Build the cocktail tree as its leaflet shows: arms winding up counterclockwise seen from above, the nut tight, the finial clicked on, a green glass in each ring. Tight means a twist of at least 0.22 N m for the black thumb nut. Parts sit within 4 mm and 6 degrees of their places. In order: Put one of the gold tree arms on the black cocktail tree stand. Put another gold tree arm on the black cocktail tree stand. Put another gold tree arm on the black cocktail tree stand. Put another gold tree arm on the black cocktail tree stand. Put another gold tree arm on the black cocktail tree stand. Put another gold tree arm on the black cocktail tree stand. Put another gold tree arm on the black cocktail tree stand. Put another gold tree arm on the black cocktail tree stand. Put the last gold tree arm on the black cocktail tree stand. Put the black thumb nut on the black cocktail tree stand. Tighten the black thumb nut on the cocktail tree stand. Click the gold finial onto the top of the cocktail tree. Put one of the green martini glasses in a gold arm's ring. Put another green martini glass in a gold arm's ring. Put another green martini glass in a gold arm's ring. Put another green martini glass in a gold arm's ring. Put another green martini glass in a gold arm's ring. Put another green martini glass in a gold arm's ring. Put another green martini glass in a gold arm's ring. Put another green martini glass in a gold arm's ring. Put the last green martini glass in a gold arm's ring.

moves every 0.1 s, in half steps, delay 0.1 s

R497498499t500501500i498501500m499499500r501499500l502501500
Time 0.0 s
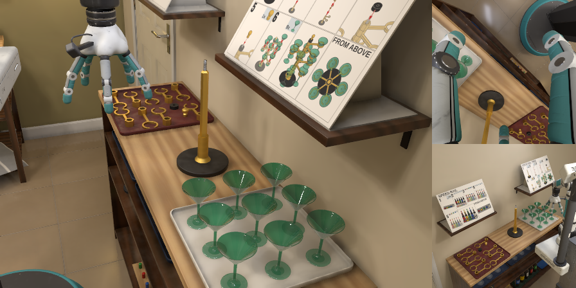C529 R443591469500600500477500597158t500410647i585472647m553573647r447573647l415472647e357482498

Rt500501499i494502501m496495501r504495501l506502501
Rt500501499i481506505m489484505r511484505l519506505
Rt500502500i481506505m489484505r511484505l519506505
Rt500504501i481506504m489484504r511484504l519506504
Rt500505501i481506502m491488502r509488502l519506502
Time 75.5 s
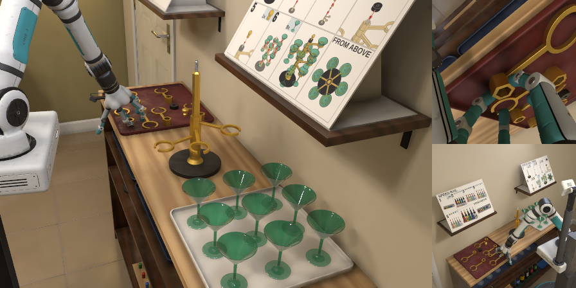C529 R425675604532591527584460535126t500377624i521494649m526536646r474536647l480495648e387537528

R499486498
R499474498
R499466496
R499464496
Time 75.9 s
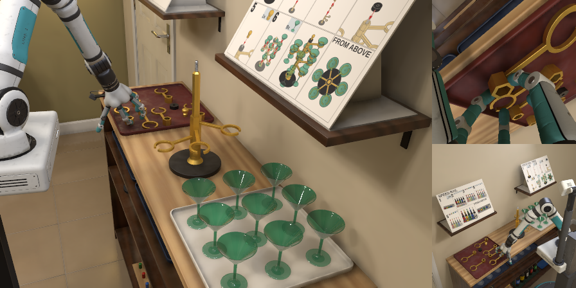C529 R425672604532591527584460535126t500377624i521493649m526536646r474536647l480493648e386535526

R499468498
R499474498
R499484498
R499492498
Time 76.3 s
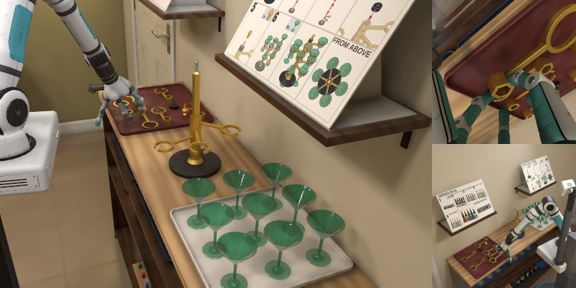C529 R425665604532591527584460535126t500377624i521493649m526536646r474536647l480493648e385532522

hold
hold
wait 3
R502498499
hold
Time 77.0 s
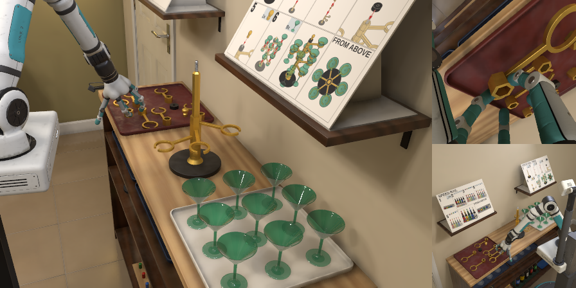C529 R425665604532591527584460535126t500377624i521493649m526536646r474536647l480493648e385532521

hold
hold
R508484487500506500500
R519468476500514500500
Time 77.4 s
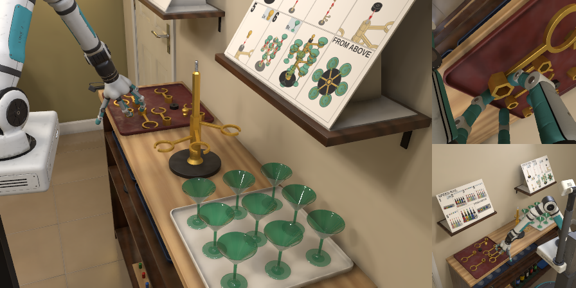C529 R426665604532591527584460535126t500377624i521493649m526536646r474536647l480493648e385532521

R532448465500520500500
R543434455500526500500
R549426446500532500500
R550424445499534498500
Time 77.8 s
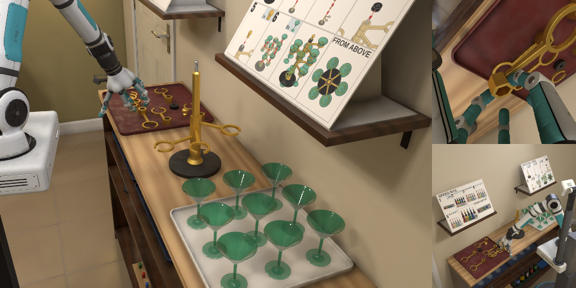C529 R433655597536591522589460523126t500377624i521493649m526536646r474536647l480493648e384528513

R550422445499534498500
R552422445499532498500
R552422445499532498500
R552422445499534498500
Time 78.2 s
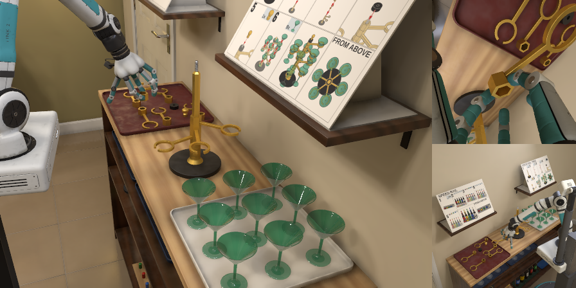C529 R442640587540591514591459503126t500377624i521493649m526536646r474536647l480493648e382524501

R550420445499534498500
R550420444499534498500
R552422443500534500500
R554422444500534500500
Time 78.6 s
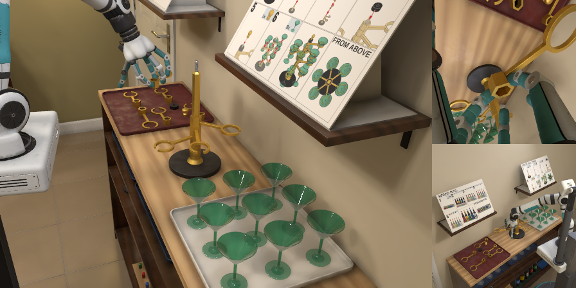C529 R455621573543590502588458477126t500377624i521493649m526536646r474536647l480493648e380522492

R555424446497534499500
R555424446497534499500
R555424446500536500500
R556426443500534500500
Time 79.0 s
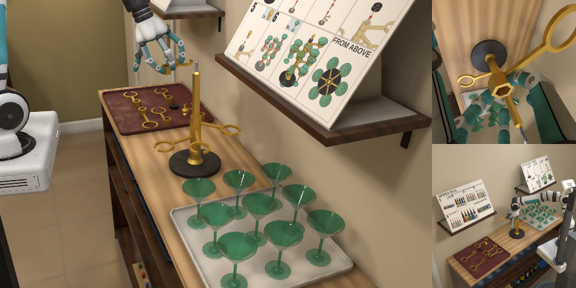C529 R467604561542590491580459456126t500377624i521493649m526536646r474536647l480493648e379521489

R559430440499534498500
R561434440499534498500
R560444438500532500500
R555454442500530500500
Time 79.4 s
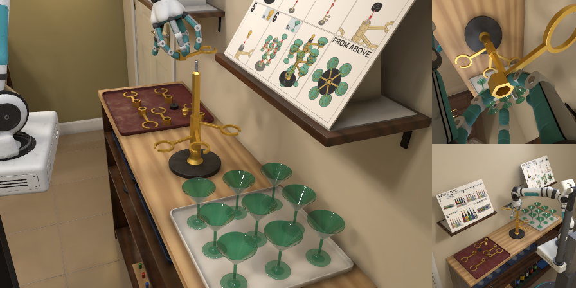C529 R480589548538591481565459436126t500377624i521493649m526536646r474536647l480493648e383522490

R539474456500522500500
R522494473500512500500
R510502486
hold
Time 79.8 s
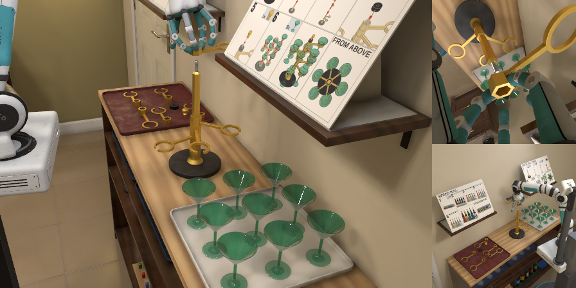C529 R489583538533591475554460426126t500377624i521493649m526536646r474536647l480493648e387523491

hold
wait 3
R497498497
hold
hold
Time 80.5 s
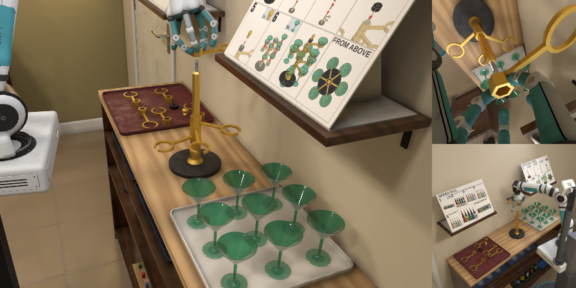C529 R489584538533591475554460426126t500377624i521493649m526536646r474536647l480493648e387523491

hold
R499512498499500498500
R499528498
R497544499499500498500
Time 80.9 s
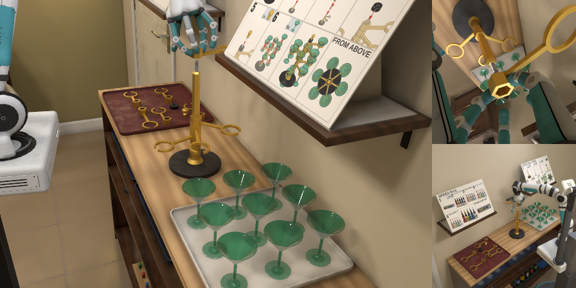C529 R490586538534591474554459426126t500377624i521493649m526536646r474536647l480493648e387523491

R497552499
R497546499
R499534496
R499530496
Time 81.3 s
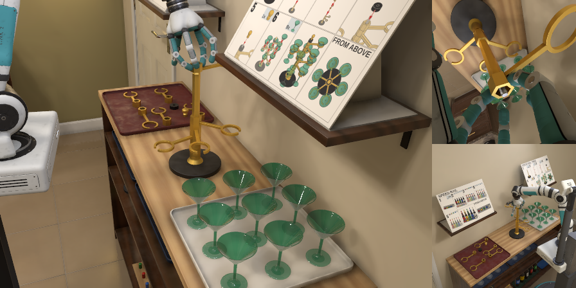C529 R490596538534590474554458426126t500377624i521493649m526536646r474536647l480493648e388523492

R497532497497500499500
R498540501490502491500
R496552501482504485500
R494558502478504480500
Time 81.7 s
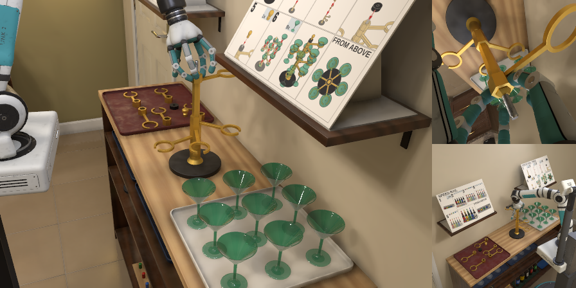C529 R490604538537588471552454428126t500377624i521493649m526536646r474536647l480493648e390524494

R494562502477502478500
R496568499484502485500
R497572499
R499562498
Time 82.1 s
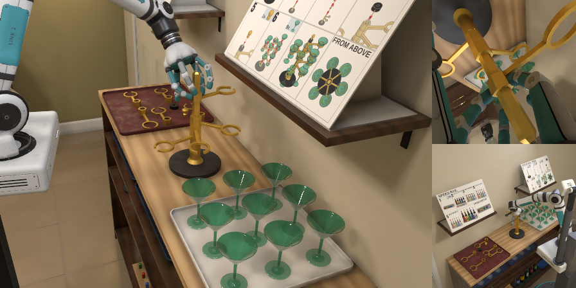C529 R489620539547577456543437435126t500377624i521493649m526536646r474536647l480493648e394526501

R499546498
R499532496
R497522497
R497510499
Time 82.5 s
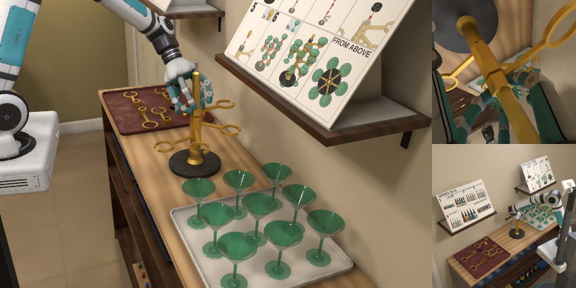C529 R489630538547577456543437435126t500377624i521492649m526536646r474536647l480493648e397528505

R499500498
hold
hold
Rt500516513i507498500l491497500
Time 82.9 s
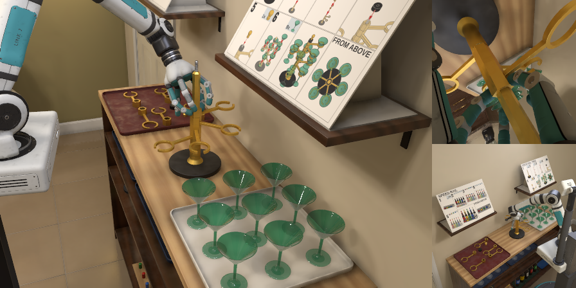C529 R489631539547577456543437435126t500377624i521492649m526536646r474536647l480493648e398529505

Rt500530521i508497499l492498499
Rt500529518l492497499
Rt500534514i507498500l492498500
Rt500535510i503500500l496499500
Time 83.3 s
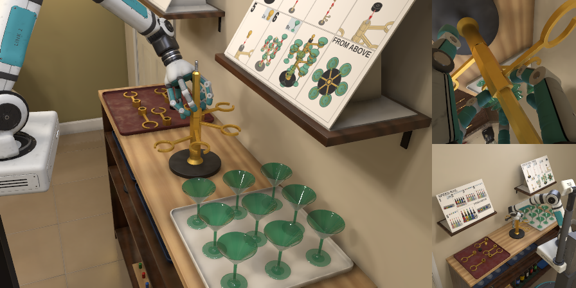C529 R489631539547577456543437435106t500406644i528490648m526536646r474536647l473491647e398529505

Rt500536506i500501499l499500500
Rt500529501
Rt500520498
Rt500515496
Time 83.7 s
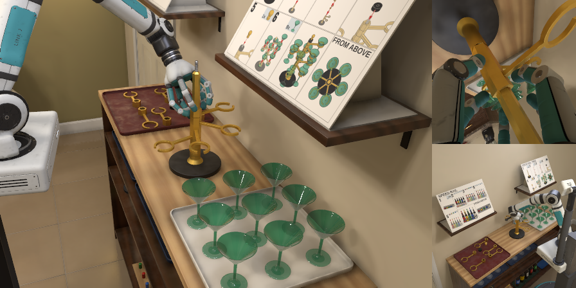C529 R489631539547577456543437435079t500448652i529491647m526536646r474536647l470490647e398529505

Rt500511496
hold
Rt500503498
R496496499
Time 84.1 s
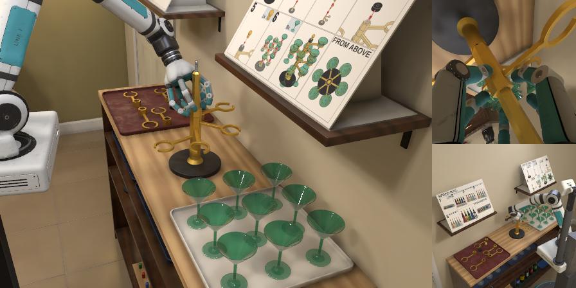C529 R489631539547577456543437435070t500461647i529491647m526536646r474536647l471490647e398529505

R488490509
R478480521
R470470534
R464468543498498501500
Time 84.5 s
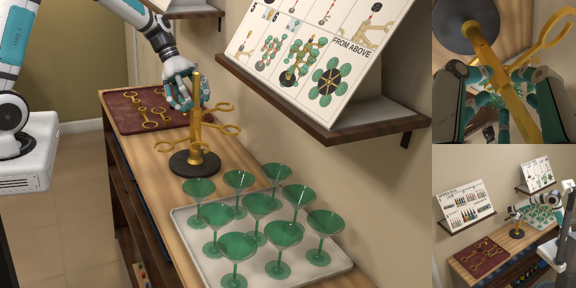C529 R486628542547577457543437435069t500461647i529491647m526536646r474536647l471490647e397528505

R462482554499492504500
R464498566501486508500
R470518577502478510500
R473532584502472512500
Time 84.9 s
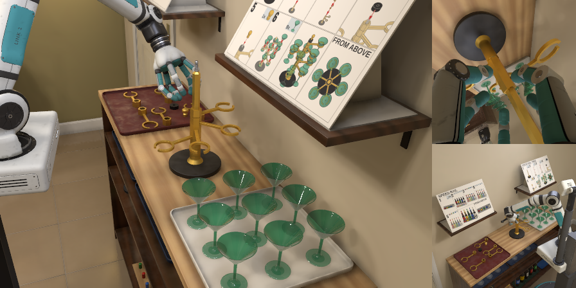C529 R479625556547579460550439439069t500461647i529491647m526536646r474536647l471490647e394528508

R474540586503468514500
R474542586503466514500
R475542588503466514500
R473542591503466514500
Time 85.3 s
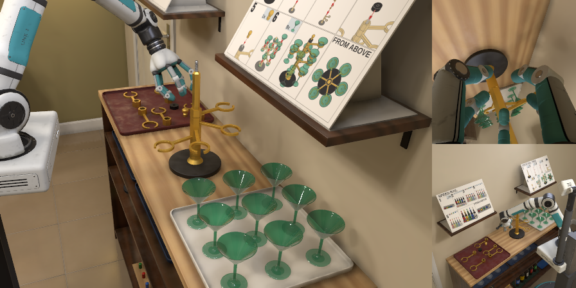C529 R473635576547584472569445453069t500461647i529491647m526536646r474536647l471490647e396532516

R472540593505466513500
R470538594504466511500
R471538596502466512500
R472536598503466514500
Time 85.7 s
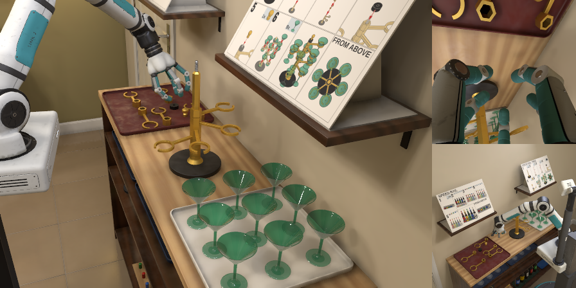C529 R468644598544588485584453472069t500461647i529491647m526536646r474536647l471490647e397539526

R474534599505468513500
R474532599505468513500
R472530599503468514500
R474528597505468513500
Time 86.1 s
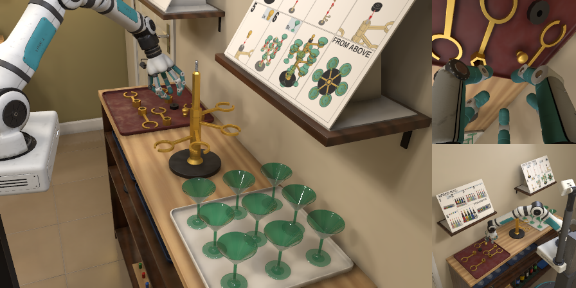C529 R462653621537593497593463493069t500461647i529491647m526536646r474536647l471490647e399548538

R473526595507466514500
R471524591507466514500
R470524587507468514500
R471522583509468512500
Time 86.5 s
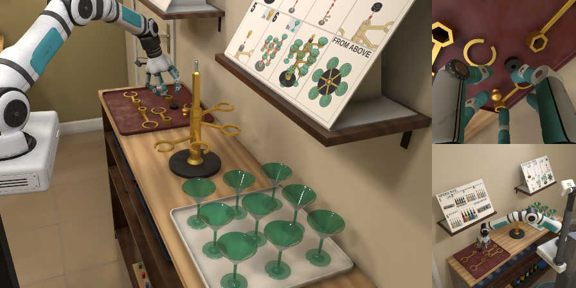C529 R455659643526596508595473516069t500461647i529491647m526536646r474536647l471490647e401561548

R478522580510468511500
R488522572510472509500
R509518548506484506500
R523510523
